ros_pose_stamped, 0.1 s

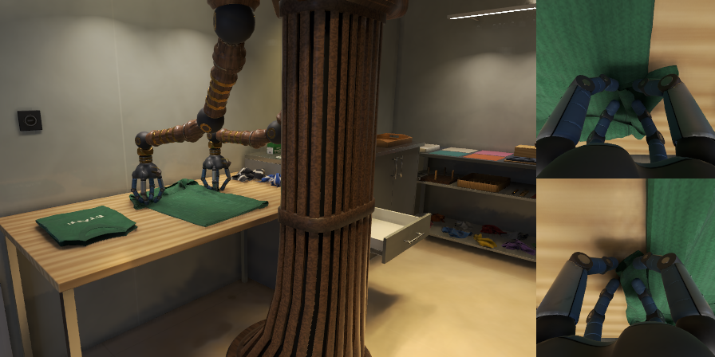R 732 -177 821, 1 0 -100, 71 71 1, 43, tips 0 -32 179, 31 0 178, 0 30 178, -31 0 179. L 774 194 823, 0 0 -100, -70 71 0, 42, tips 0 31 179, 30 0 179, 0 -31 179, -30 0 179. Base. Camera -834 1048 1319, 68 -70 -22, -72 -69 0
right_pose: {position: {x: 0.7321, y: -0.1767, z: 0.8214}, orientation: {x: 0.383, y: 0.924, z: 0.003, w: 0.002}}
right_gripper: {position: 0.0425}
right_thumb: {thumb_x: 0.0000, thumb_y: -0.0319, thumb_z: 0.1790}
right_index: {index_x: 0.0313, index_y: -0.0002, index_z: 0.1784}
right_middle: {middle_x: 0.0004, middle_y: 0.0302, middle_z: 0.1781}
right_ring: {ring_x: -0.0314, ring_y: 0.0000, ring_z: 0.1787}
left_pose: {position: {x: 0.7740, y: 0.1937, z: 0.8227}, orientation: {x: 0.381, y: -0.925, z: 0.001, w: 0.001}}
left_gripper: {position: 0.0418}
left_thumb: {thumb_x: 0.0000, thumb_y: 0.0307, thumb_z: 0.1788}
left_index: {index_x: 0.0304, index_y: -0.0001, index_z: 0.1788}
left_middle: {middle_x: -0.0001, middle_y: -0.0307, middle_z: 0.1788}
left_ring: {ring_x: -0.0304, ring_y: 0.0001, ring_z: 0.1787}
base: {forward: 0.0000, left: 0.0000, turn_left: 0.000}

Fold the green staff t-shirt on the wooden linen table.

right_pose: {position: {x: 0.7309, y: -0.1772, z: 0.8174}, orientation: {x: 0.383, y: 0.924, z: -0.001, w: 0.001}}
right_gripper: {position: 0.0473}
right_thumb: {thumb_x: 0.0000, thumb_y: -0.0314, thumb_z: 0.1785}
right_index: {index_x: 0.0329, index_y: -0.0002, index_z: 0.1793}
right_middle: {middle_x: -0.0006, middle_y: 0.0351, middle_z: 0.1801}
right_ring: {ring_x: -0.0318, ring_y: 0.0000, ring_z: 0.1789}
left_pose: {position: {x: 0.7743, y: 0.1938, z: 0.8218}, orientation: {x: 0.381, y: -0.925, z: 0.001, w: 0.002}}
left_gripper: {position: 0.0422}
left_thumb: {thumb_x: 0.0000, thumb_y: 0.0308, thumb_z: 0.1788}
left_index: {index_x: 0.0304, index_y: -0.0001, index_z: 0.1787}
left_middle: {middle_x: -0.0001, middle_y: -0.0311, middle_z: 0.1790}
left_ring: {ring_x: -0.0309, ring_y: 0.0000, ring_z: 0.1790}
base: {forward: 0.0001, left: 0.0000, turn_left: 0.000}
